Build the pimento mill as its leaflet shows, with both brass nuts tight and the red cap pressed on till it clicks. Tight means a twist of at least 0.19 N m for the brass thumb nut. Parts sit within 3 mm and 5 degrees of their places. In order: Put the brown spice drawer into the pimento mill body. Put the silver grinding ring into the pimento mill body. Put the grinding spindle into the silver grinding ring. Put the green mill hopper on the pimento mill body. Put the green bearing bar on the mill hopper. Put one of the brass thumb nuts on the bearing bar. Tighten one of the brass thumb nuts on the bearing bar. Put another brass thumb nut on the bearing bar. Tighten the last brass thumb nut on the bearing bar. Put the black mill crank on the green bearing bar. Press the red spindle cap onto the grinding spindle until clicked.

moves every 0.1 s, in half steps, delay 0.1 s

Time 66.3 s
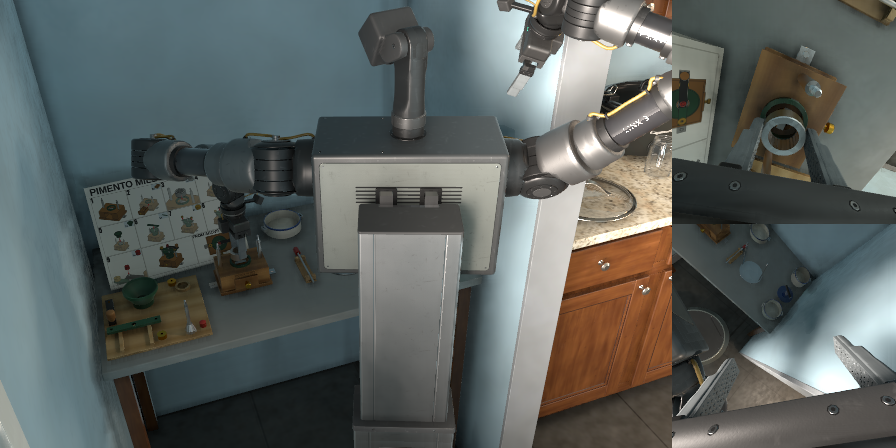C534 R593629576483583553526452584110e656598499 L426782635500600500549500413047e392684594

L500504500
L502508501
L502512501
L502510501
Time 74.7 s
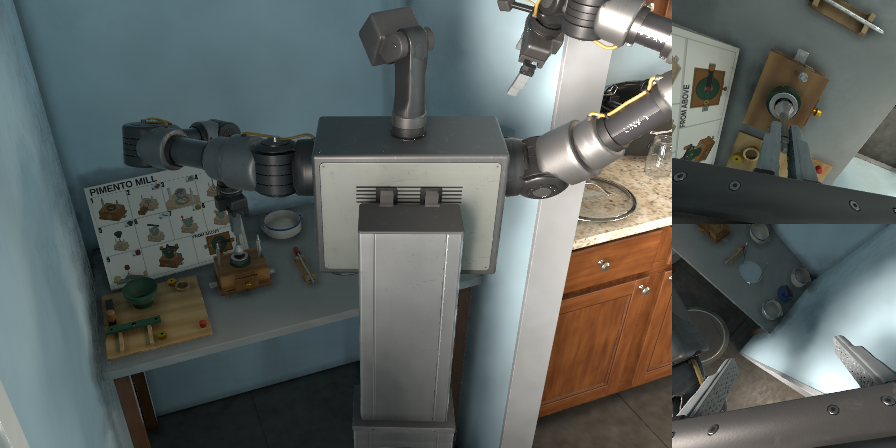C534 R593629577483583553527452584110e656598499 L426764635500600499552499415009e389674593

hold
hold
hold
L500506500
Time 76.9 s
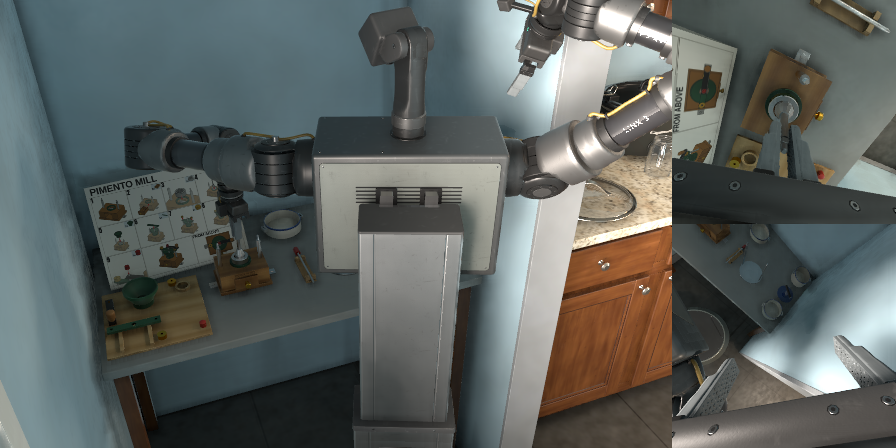C534 R593629576483583553526452584110e656598499 L427768635500600500552500415009e390676594

L502524501
L501520503
L500512500
L500506500502500501521
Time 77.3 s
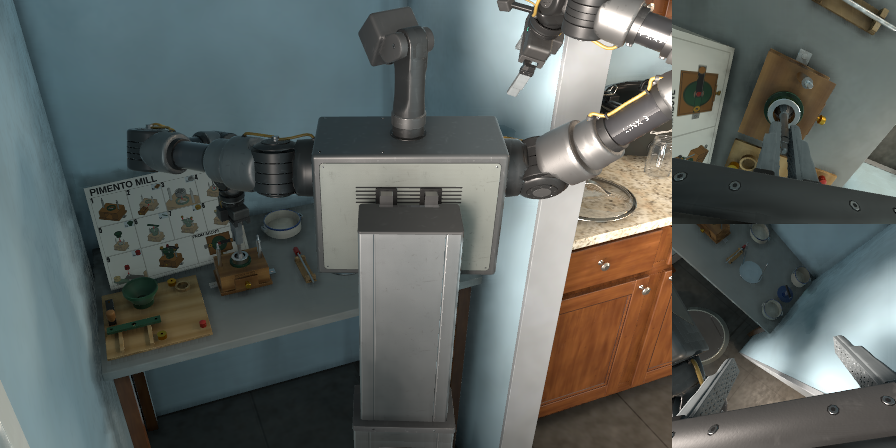C534 R592629576483583553526452584110e656598499 L427773635500600499552500415009e391678595

hold
hold
hold
hold
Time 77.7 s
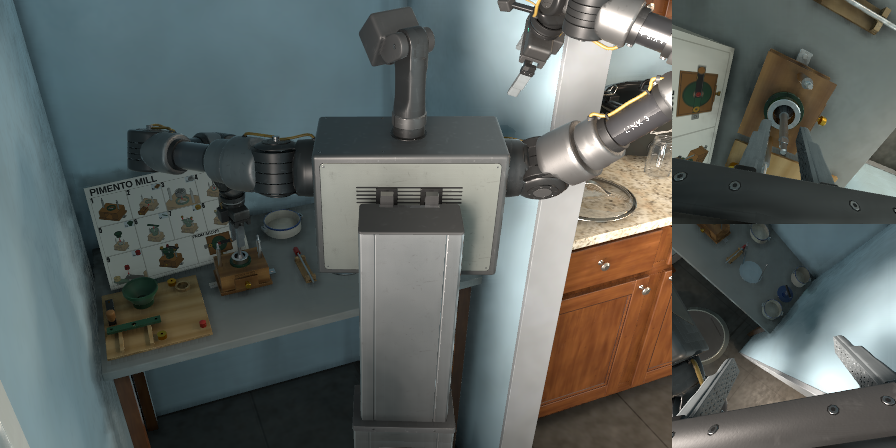C534 R593629576483583553526452584110e656598499 L427773635499600500552500415030e391678594

hold
hold
hold
hold
L485498494500488500540
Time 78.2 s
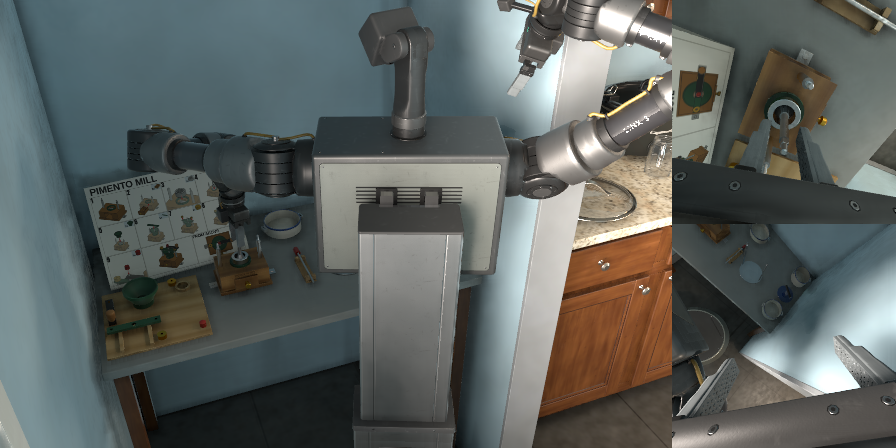C534 R593629576483583553526452584110e656598499 L427773635500600500552500415030e391678594

L466500486500474500540
L437500473500448500540
L412500461501428498540
L391500453501412498540
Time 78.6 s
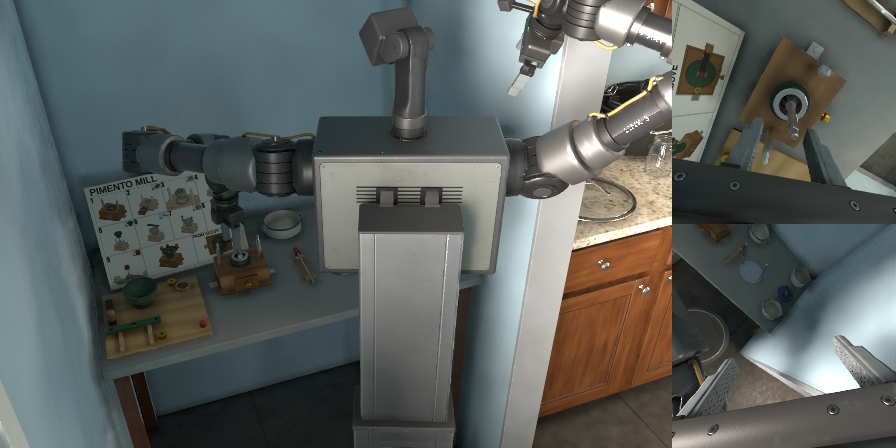C534 R593629577482583553527452584110e656598499 L418773632499600500571500430061e385677586

L382500450500406500540
L379500450500402500527
L379500450500402500500
L382500450500404500500
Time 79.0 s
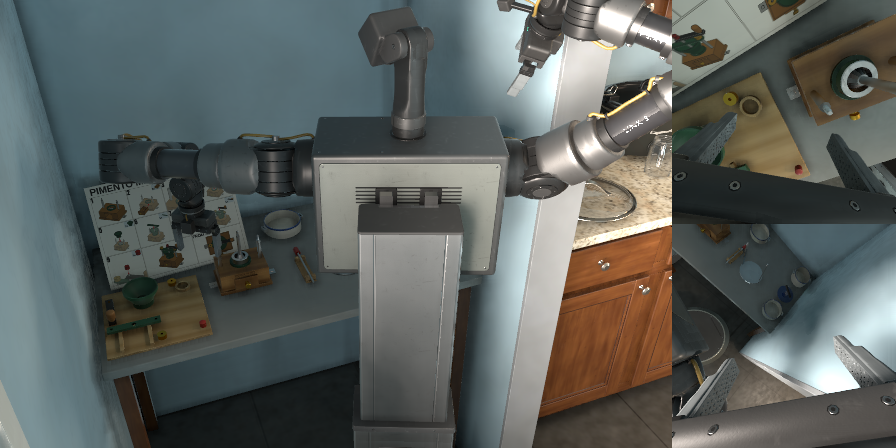C534 R592629576483583553526452584110e656598499 L398773623500600500598500479110e380674573

L382502450500404500500
L382512450500404500500
L387526452499408502500
L409542462499426502500
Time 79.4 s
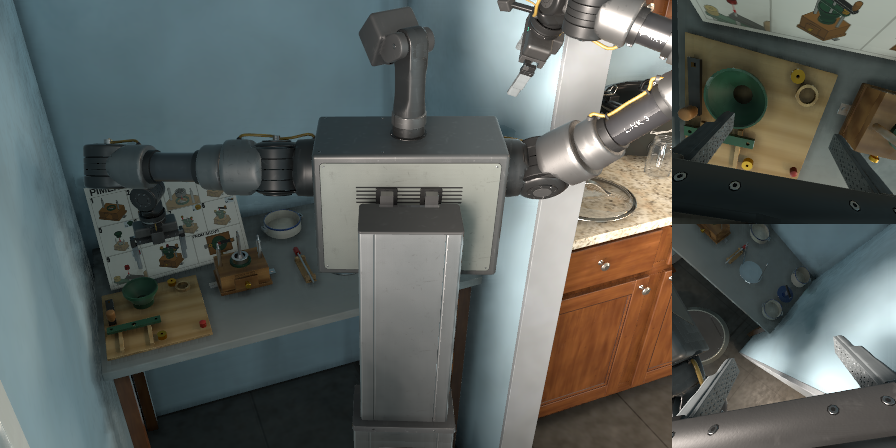C534 R593629576482583553527452584110e656598499 L375774613501600500590499544110e377671562

L435554474499448502500
L465550488502472501500
L487536495
L500518500
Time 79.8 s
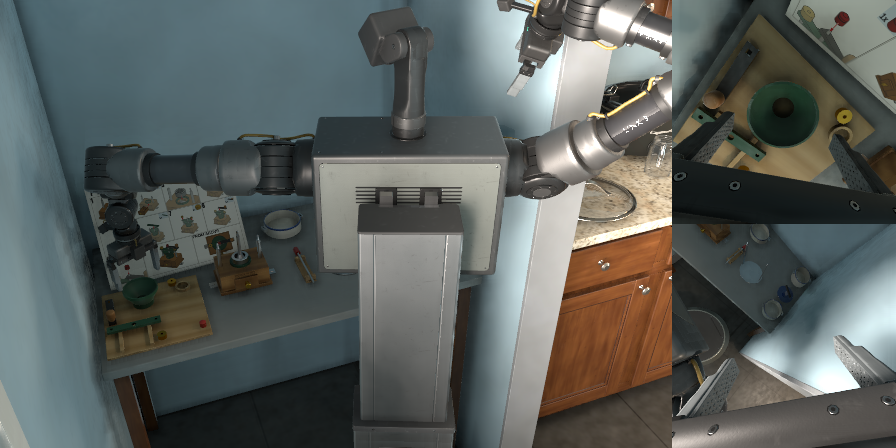C534 R592629576483583553526452584110e656598499 L360784607501600500565500576110e378675563

hold
hold
hold
hold
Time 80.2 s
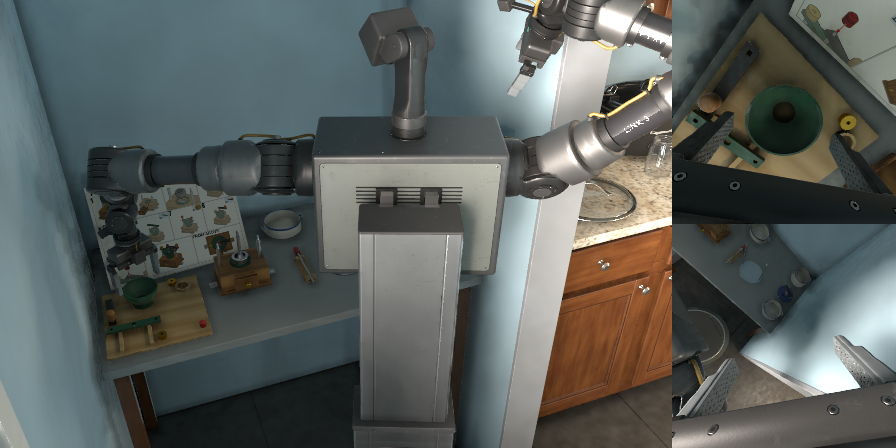C534 R593629576483583553526452584110e656598499 L360785607500600500565500576110e378675564

L500518500
L500534500
L500540500e507520524
L499534502e507514524
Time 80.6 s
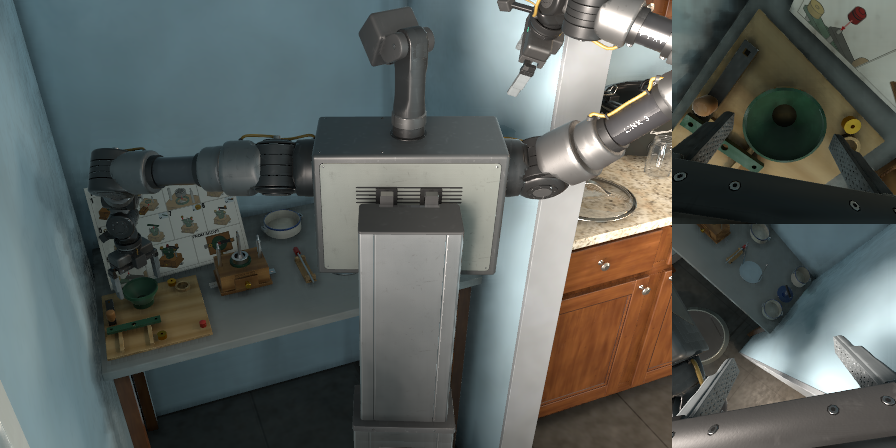C534 R593629576483583553526452584110e656598499 L360790607500600500565500576110e378677565

L499520502e504510514
Le501506503
hold
L501500498500500500460
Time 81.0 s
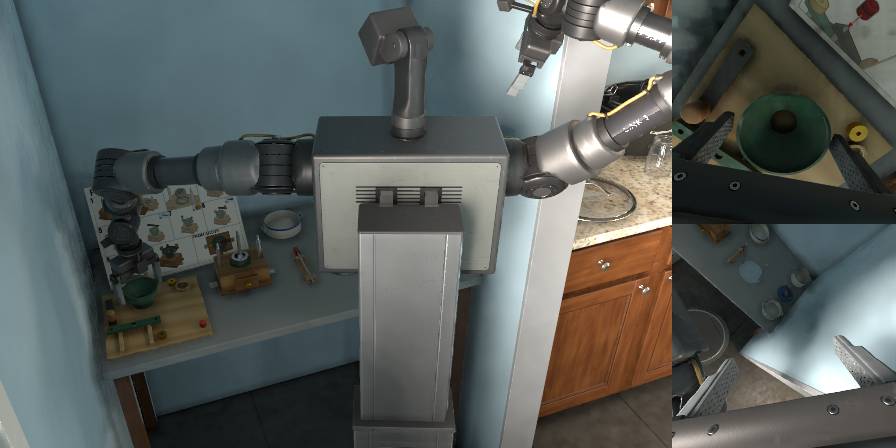C534 R593629576483583553526452584110e656598499 L360793607500600500565500576110e379679568

L501500498500500500460
L500500500500500500460
L499500502500500500460
L500500500500500500490
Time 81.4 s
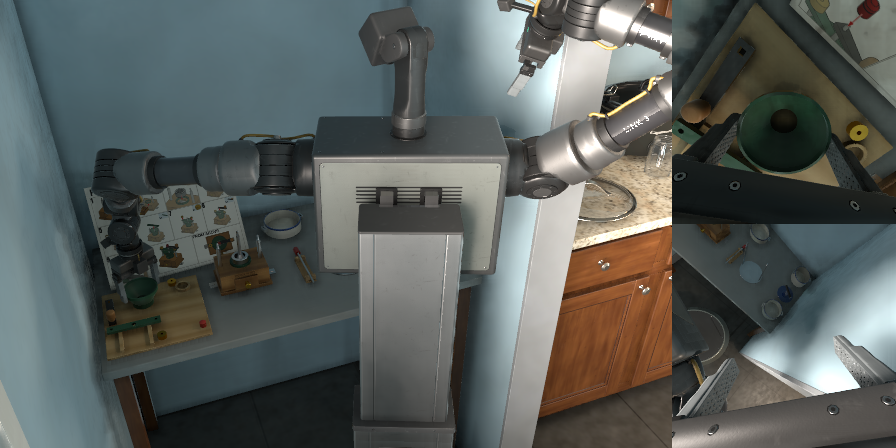C534 R593629576483583553526452584110e656598499 L360793607500600500565500576095e379679568

L500500500500500500490
L500500500500500500490
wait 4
L500482500
L500460500
L500420500
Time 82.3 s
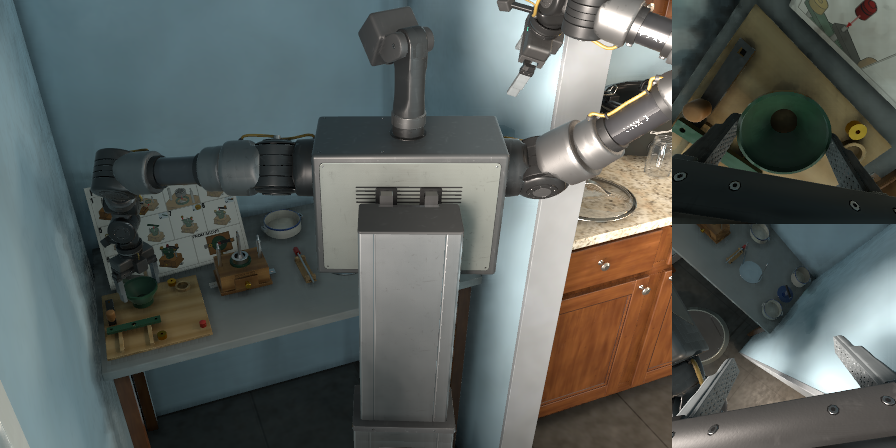C534 R592629576483583553526452584110e656598499 L360792607500600500565500576095e379679567

L502386501
L503364499
L503358499
L504356500
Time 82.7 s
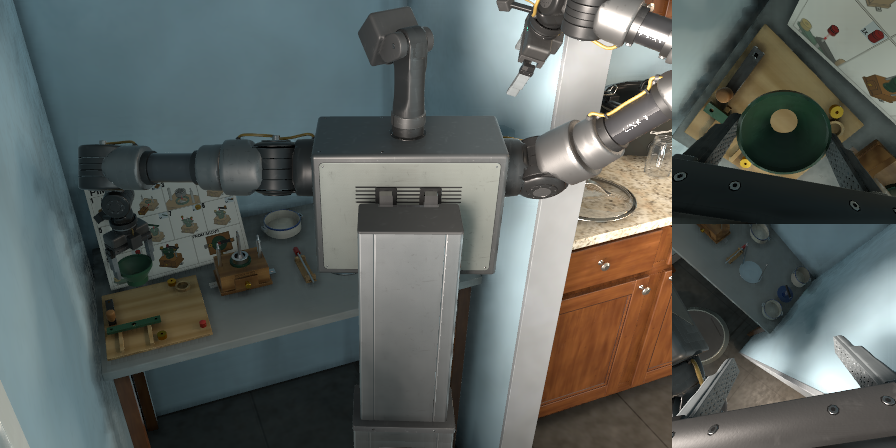C534 R593629576483583553526452584110e656598499 L360766607500600501565500576095e376668556

L505364503
L514410508
L522456510
L527486513
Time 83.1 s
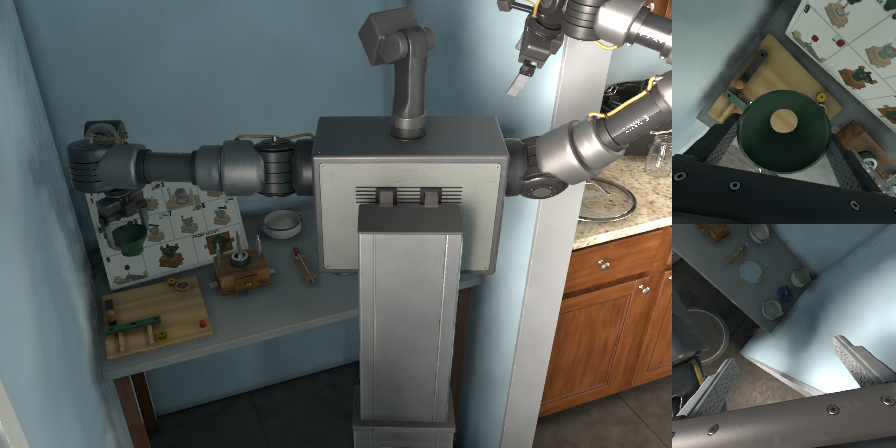C534 R593629576483583553526452584110e656598499 L363748608500600500565500576095e375664551

L529490513
L530490512
L528488511
L528488511
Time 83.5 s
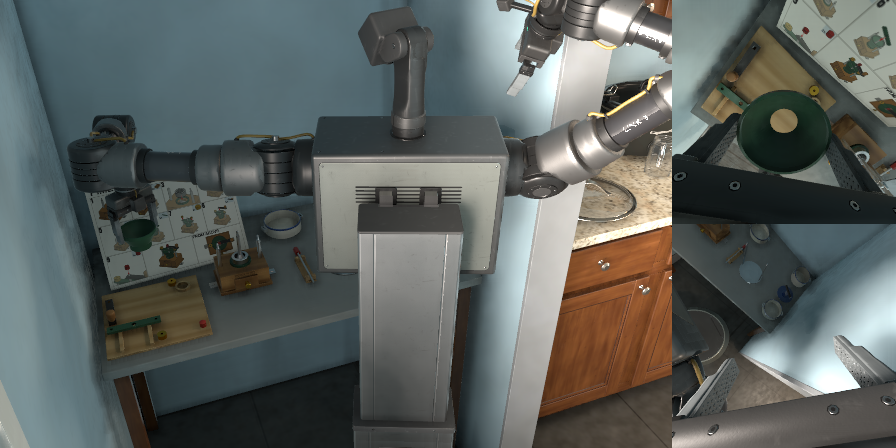C534 R592629576483583553526452584110e656598499 L368746611500600500565500576095e375664553

L528490511
L527492510
L520494509
L517496507
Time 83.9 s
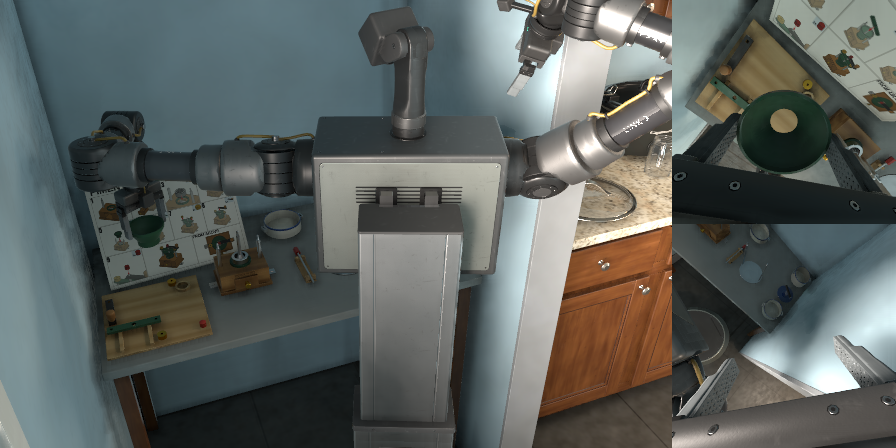C534 R592629576483583553526452584110e656598499 L372745612500600500565500576095e376664554

L515498506
L515498506
L513496505
L513496505
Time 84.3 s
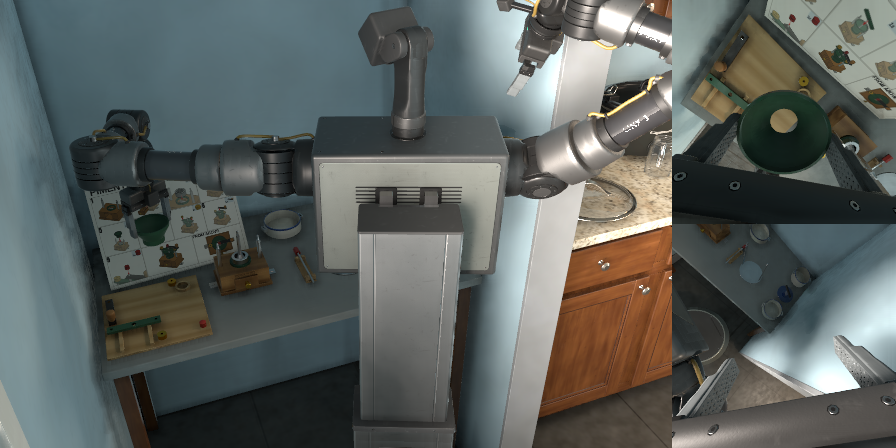C534 R592629576483583553526452584110e656598499 L375745614500600500565500576095e376665555

L513498505
L512498502e500500504
L509496500500498500500e500500500
L511496501e501500503
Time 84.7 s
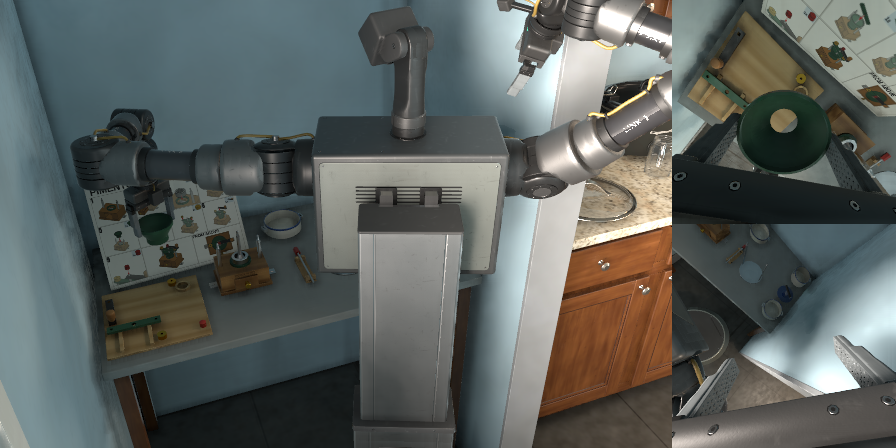C534 R592629576483583553526452584110e656598499 L378745615500600500565500576095e376665556

L515498506500500500500e501502507
L519498510e501504510
L519498510e501504507
L516498509e500504504
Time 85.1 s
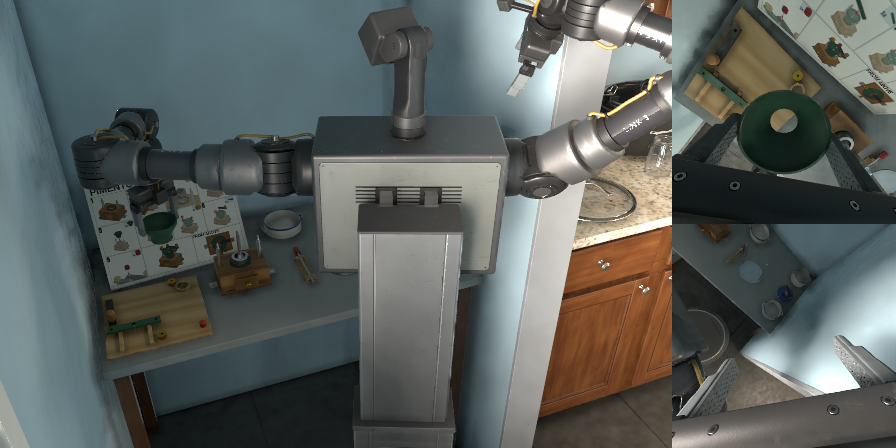C534 R592629576483583553526452584110e656598499 L380745616500600500565500576095e376665557

L513498505e501504503
L513496505e501504503
L513496505e501502503
L515498506e500502504
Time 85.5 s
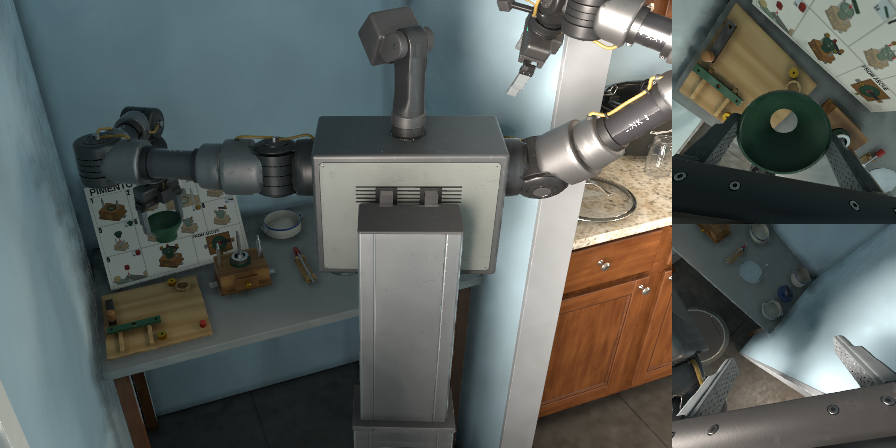C534 R592629576483583553526452584110e656598499 L383745617500600501565499576095e376665559

L517498507e512392532
L546496520e505498528
L591496538e513496559
L626496552
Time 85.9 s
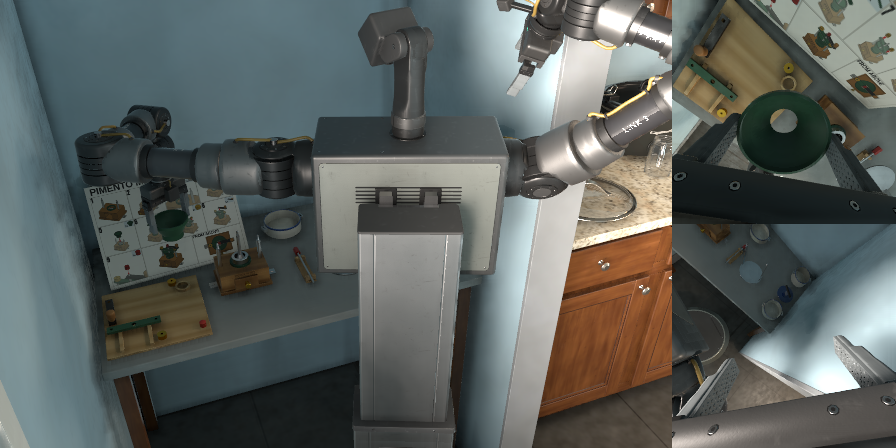C534 R592629576483583553526452584110e656598499 L389745620500600500565499576095e377665561

L636498555e529498598
Re502500501 L634500554e537498604
L631508553
L602542539
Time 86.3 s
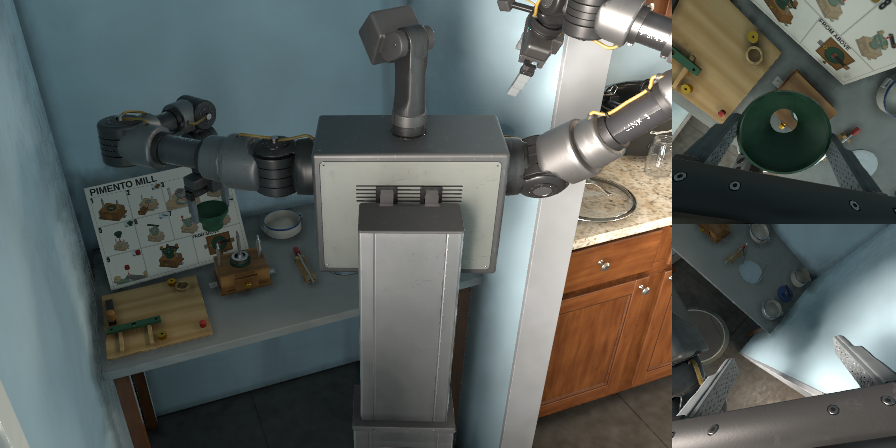C534 R593629577483583553527452584110e656598499 L415745631500600500565500576095e382664580

L561588522
L525608509
L506604501
L498578499
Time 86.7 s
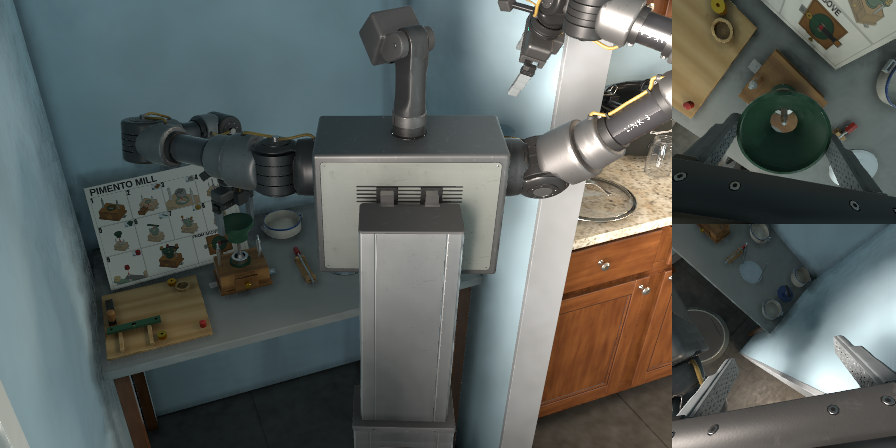C534 R593629577483583553526452584110e656598499 L427764635500600500565500576095e390673594

L497554496
L496524498
hold
hold
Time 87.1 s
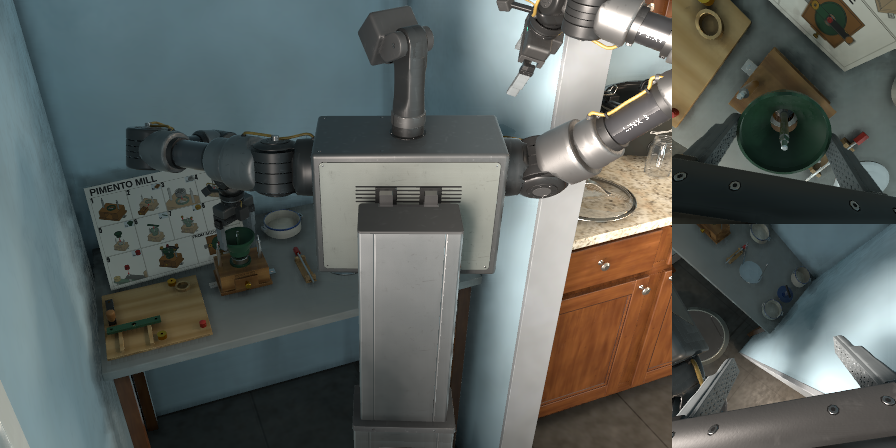C534 R592629576483583553526452584110e656598499 L427771635500600500565500576095e390676594

hold
hold
hold
L500508500
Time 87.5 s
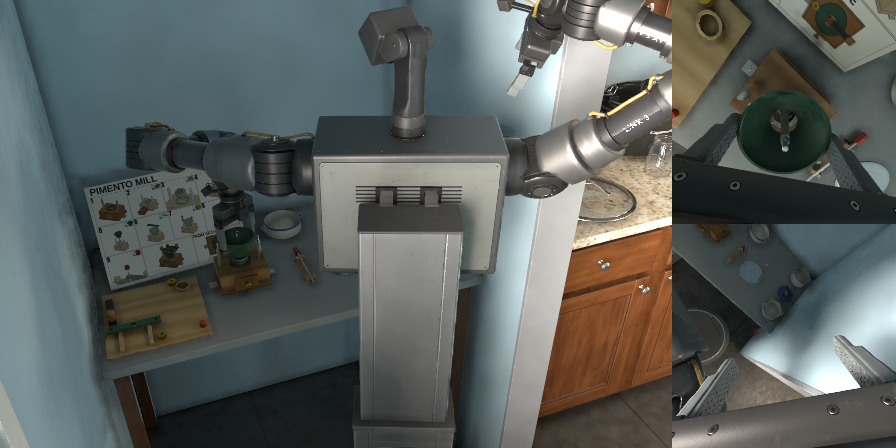C534 R592629576483583553526452584110e656598499 L426771635500600500565500576095e390676594

L501516498
L501516498
L498510499
hold
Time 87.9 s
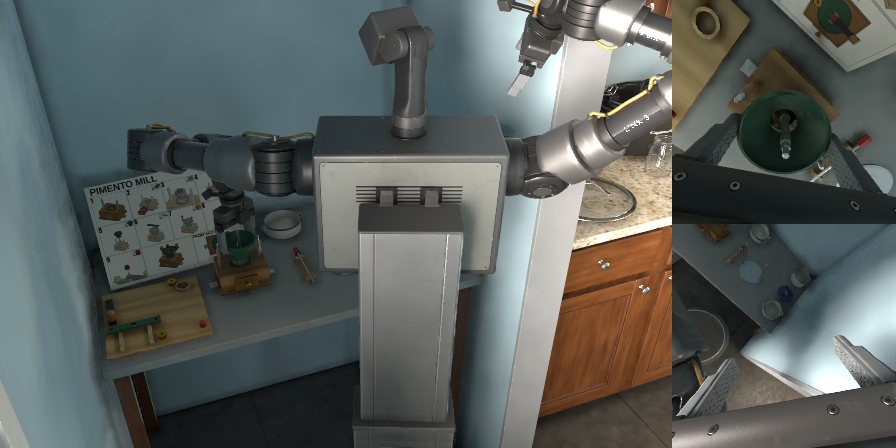C534 R593629576483583553526452584110e656598499 L427774635500600500565500576095e391678594

L501500498
hold
L504498500
L504498502
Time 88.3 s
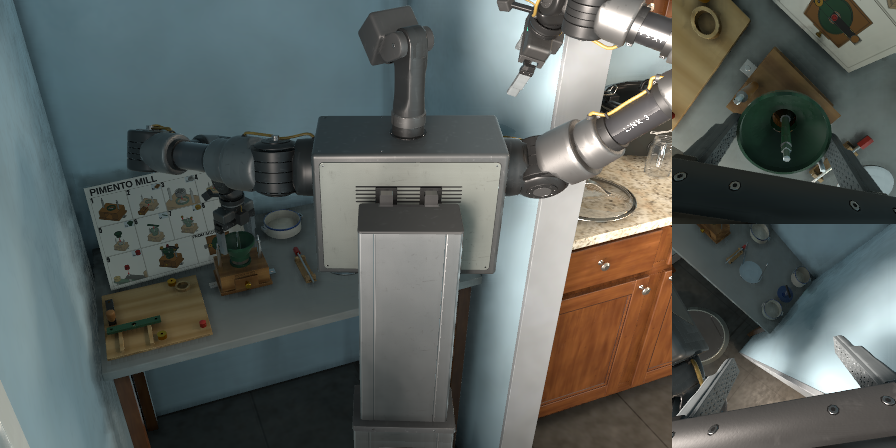C534 R592629576483583553526452584110e656598499 L427775635500600500565500576095e391678594

L501500503
L497500501
hold
hold
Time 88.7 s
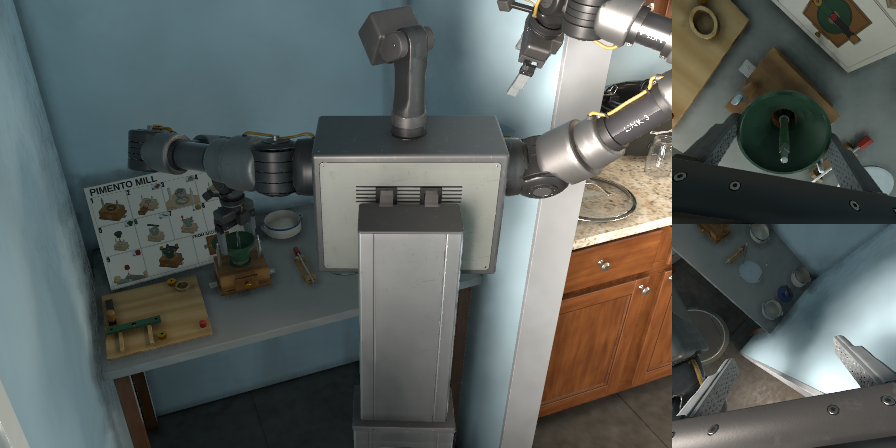C534 R593629576483583553526452584110e656598499 L427775635500600500565500576095e391678595

L501500498
hold
hold
hold
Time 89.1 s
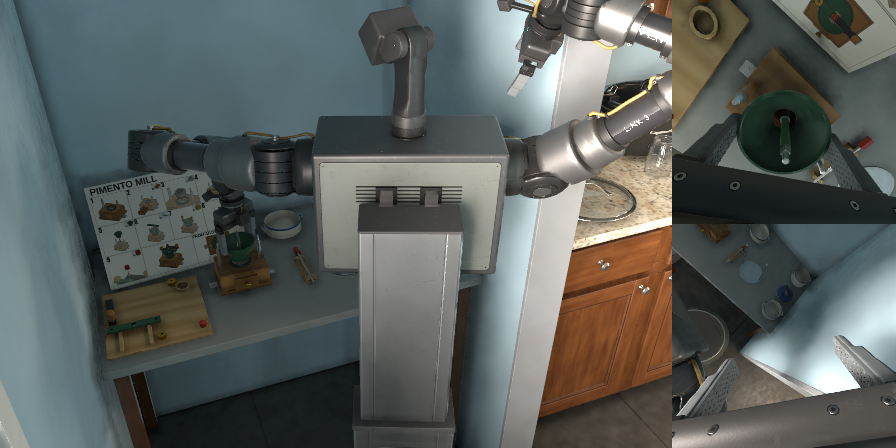C534 R593629576483583553526452584110e656598499 L427775635500600500565500576095e391678595

L500504500
L502510501
L500512500
L500508500
L500504500
